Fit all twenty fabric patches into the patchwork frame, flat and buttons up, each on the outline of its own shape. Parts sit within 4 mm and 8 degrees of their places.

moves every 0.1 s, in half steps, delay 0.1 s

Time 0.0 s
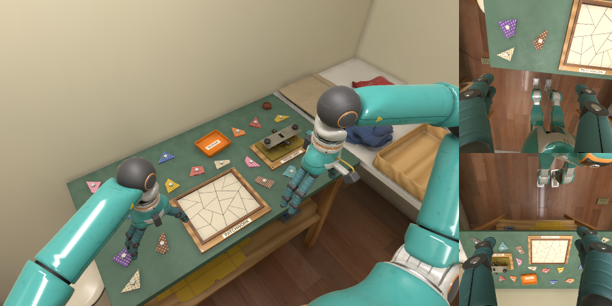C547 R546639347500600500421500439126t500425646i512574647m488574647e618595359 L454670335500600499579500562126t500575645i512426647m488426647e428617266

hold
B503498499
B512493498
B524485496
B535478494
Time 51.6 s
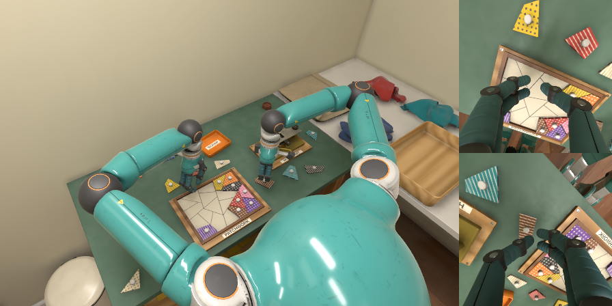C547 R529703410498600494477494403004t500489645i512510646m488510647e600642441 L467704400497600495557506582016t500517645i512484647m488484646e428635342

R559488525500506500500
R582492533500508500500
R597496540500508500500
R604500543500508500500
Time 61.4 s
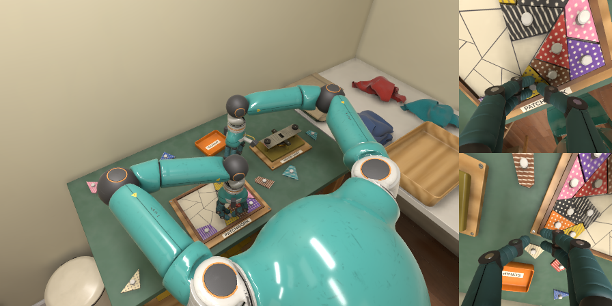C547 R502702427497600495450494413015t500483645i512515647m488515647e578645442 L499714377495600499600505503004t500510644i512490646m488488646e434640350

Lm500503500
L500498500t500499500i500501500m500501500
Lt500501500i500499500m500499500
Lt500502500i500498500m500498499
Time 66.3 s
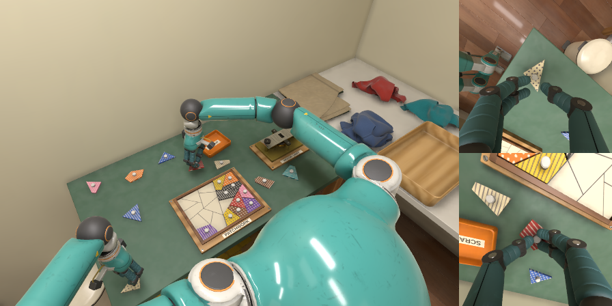C547 R465707428497600495455494411004t500489644i512510646m488510646e542649428 L428707324505600498407506535016t500517645i512484646m488484646e426626254

R501498498
R500492490500490500500
R500488477500476500500
R502488453500452500500
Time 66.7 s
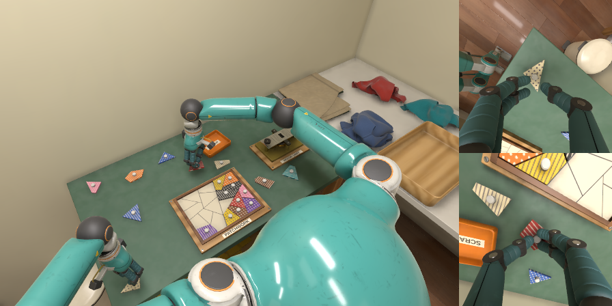C547 R466706427497600495458494410004t500489644i512510646m488510646e542648428 L428707324505600498407506535016t500517645i512484646m488484646e425626254

R506488433500428500500
R507490418500416500500
R507494415500412500500
R507496413498408499500
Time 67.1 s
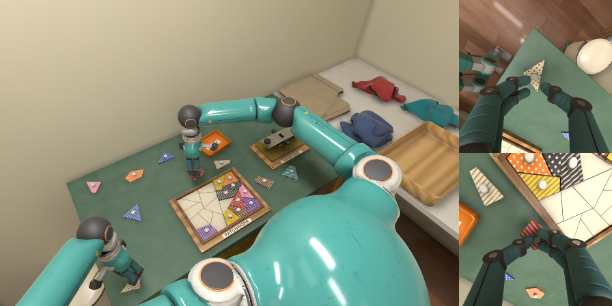C547 R467703414499600494505495400004t500489644i512510646m488510646e542647427 L428707324505600498407506535016t500517645i512484646m488484646e425626254

R508496411498408499500
R508500411500408500500
R507502413500408500500
R508504414498410499500
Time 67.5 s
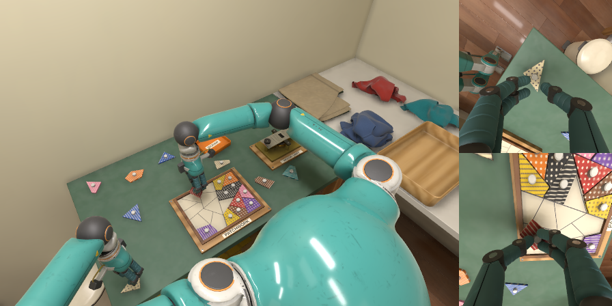C547 R469703394503600496568495427004t500489644i512510646m488510646e538647424 L428707324505600498407506535016t500517645i512484646m488484646e425626254

R508508414498412499500
R506512423500420500500
R505514437500434500500
R503524464498462499500
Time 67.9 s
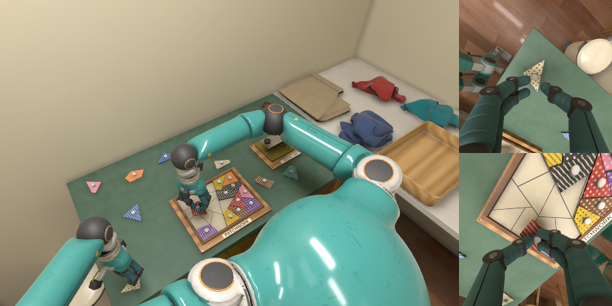C547 R471705376505600499599495484004t500489644i512510646m488510646e531648418 L428707324505600498407506535016t500517645i512484646m488484646e425626254

R502530488
R500522500499498502500
hold
R502500501
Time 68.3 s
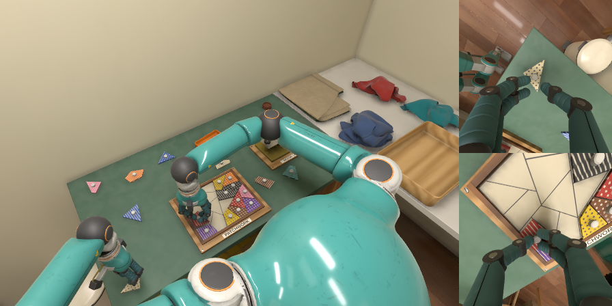C547 R472709371505600499600495501004t500489644i512510646m488510646e529651416 L428707324505600498407506535016t500517645i512484646m488484646e425626254

hold
L500504500
R500502500 L500522500
R500504500500498500500 L500540497
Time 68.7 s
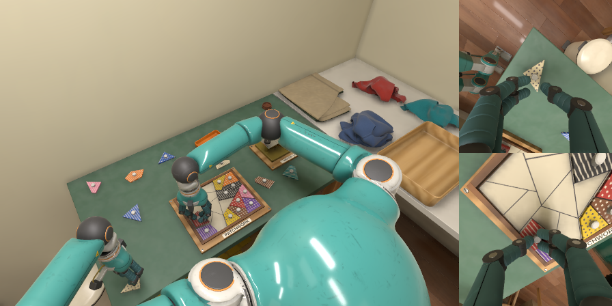C547 R472710371505600499600495502004t500489644i512510646m488510646e530651417 L428708324505600498407506535016t500517645i512484646m488484646e425626254

R498506499 L500542497
R498508499 L500534500t500496500i500503500m500503500
R500510500 L500524500t500495500i500504500m500504500
R502508501t500505498 L500514500t500495500
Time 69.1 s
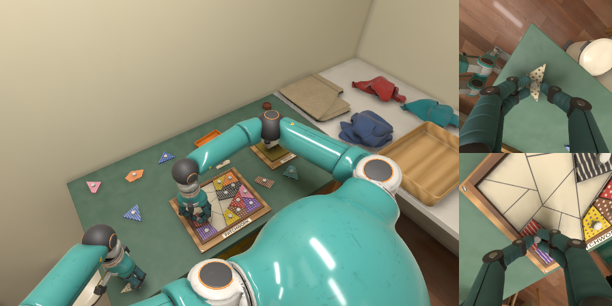C547 R472711371505600499600495503004t500489644i512510646m488510646e529651417 L428716324505600498407506535013t500515645i512485646m488485646e424627257

R501506498 Li500504500m500504500
R500504497 Lt500497499i500501500m500501500
Lt500494497i500503499m500503499
Rt500504499i500496499m500496499 L500498500i500503499m500503499
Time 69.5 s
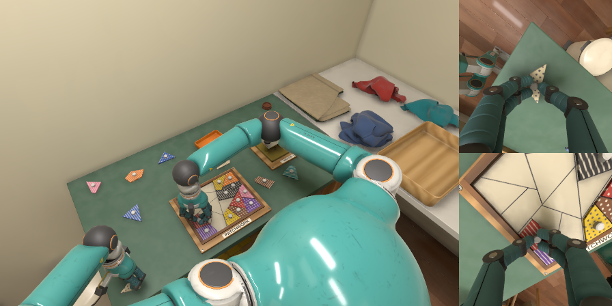C547 R472712371505600499600495503004t500489644i512510646m488510646e529652416 L428717324505600498407506535007t500512646i512488646m488488646e423627257

R500498500t500501499i500498499m500498499 L501468498t500494498i500503499m500504499
R500496500t500497500i500502500m500502500 L501438498
Rt500494501i500505500m500505500 L500452500i500504499
Rt500494501i500506501m500506501 L500482500
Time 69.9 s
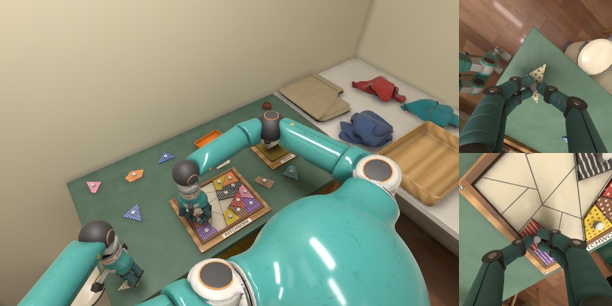C547 R472712371505600499600495503006t500488644i512511646m488511646e529652416 L428709324505600498407505535004t500510645i512489646m488489646e425626255

Lm500504499
Rt500498500i500502500
R500498500m500501500 L502500501500502500500
R502480501 L508496509500514500500
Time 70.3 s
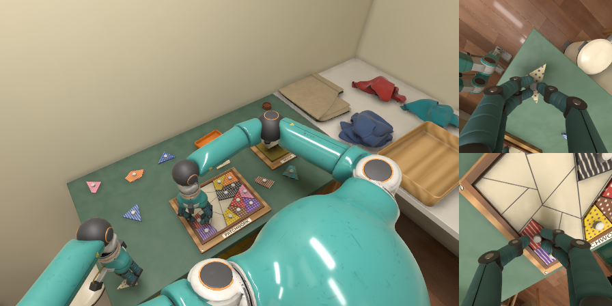C547 R472712371505600499600495502016t500483645i512516647m488516647e529652416 L428708324505600498407506535004t500510645i512489646m488490646e426625254

R505464509501502498500 L519492521500528500500
R526464544501514498500 L536490535499546502500
R548470578500526500500 L549492548500562500500
R563476600499534502500 L557492557498576499500
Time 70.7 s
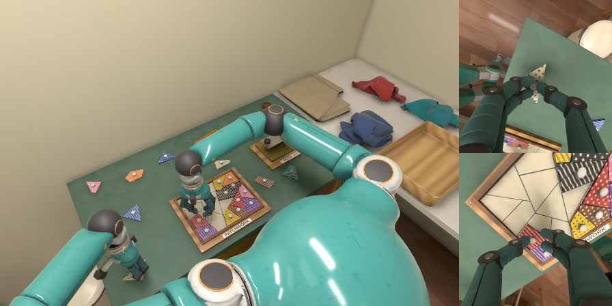C547 R476705377505600500600495495016t500483645i512516646m488516647e532649419 L434706329504600496419506559004t500510645i512489646m488490646e423627259

R568478607500536500500 L563492559500582500500e468508587
R569480608500536500500 L565494560500584500500
R568480607500536500500 L560494559500582500500
R568480610500536497500 L563498559501584498500
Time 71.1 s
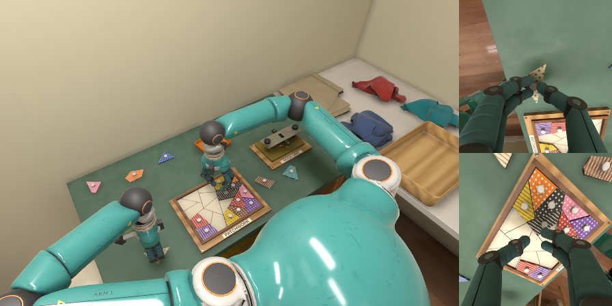C547 R490700401503600498595496469016t500483645i512516646m488516647e552646434 L447705342501600494469506595004t500510645i512489646m488490646e415629277

R566482605500534497500 L563498559501582498500
R568482607500536500500 L565498560500584500500e500506611
R568484607500536500500 L565498560500582500500e510506611
R569482608501536498500 L563500559500584500500e515504602
